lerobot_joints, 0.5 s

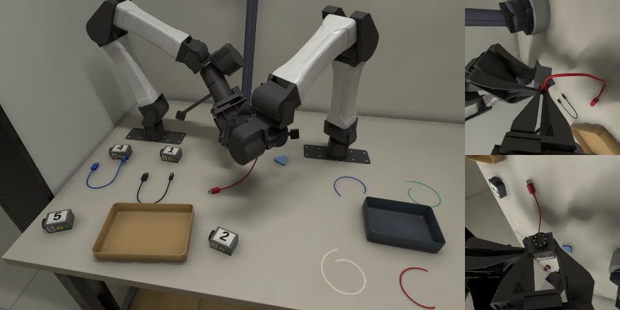R joints 87 -22 138 24 117 -38, 175 -27 109, 48 55 -68, -71 -21 -67, 40. L joints 39 13 104 63 31 -29, 197 13 124, -55 -67 -51, 66 4 -75, 7. Camera 803 100 565, -76 -14 -63, -17 99 0
{"right_j1.pos": 87.2, "right_j2.pos": -21.9, "right_j3.pos": 138.4, "right_j4.pos": 23.6, "right_j5.pos": 117.0, "right_j6.pos": -38.3, "right_grip.pos": 53, "left_j1.pos": 39.2, "left_j2.pos": 13.5, "left_j3.pos": 103.8, "left_j4.pos": 63.0, "left_j5.pos": 30.6, "left_j6.pos": -29.4, "left_grip.pos": 9}

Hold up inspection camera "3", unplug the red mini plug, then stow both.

{"right_j1.pos": 82.8, "right_j2.pos": -20.9, "right_j3.pos": 135.4, "right_j4.pos": 31.1, "right_j5.pos": 108.8, "right_j6.pos": -41.9, "right_grip.pos": 40, "left_j1.pos": 35.6, "left_j2.pos": 16.7, "left_j3.pos": 94.5, "left_j4.pos": 71.2, "left_j5.pos": 29.6, "left_j6.pos": -35.4, "left_grip.pos": 0}
